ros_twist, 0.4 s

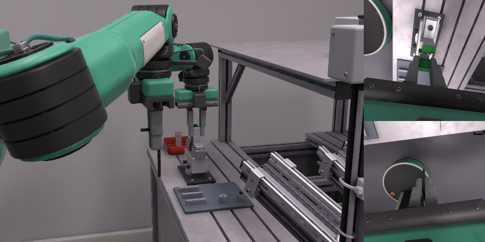R 431 -274 231, 0 -1 -100, 3 -100 1, 5. L 615 103 134, 0 0 -100, 100 -4 0, 20. Base. Camera 289 -1053 473, 23 94 -25, 97 -24 -1

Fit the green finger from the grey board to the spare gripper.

right_twist: {linear: {x: 0.000, y: 0.000, z: 0.000}, angular: {x: 0.00, y: 0.00, z: 0.00}}
right_gripper: {position: 0.000}
left_twist: {linear: {x: 0.004, y: 0.000, z: -0.005}, angular: {x: 0.00, y: 0.00, z: 0.00}}
left_gripper: {position: 0.000}
cmd_vel: {linear: {x: 0.000, y: 0.000}, angular: {z: 0.000}}
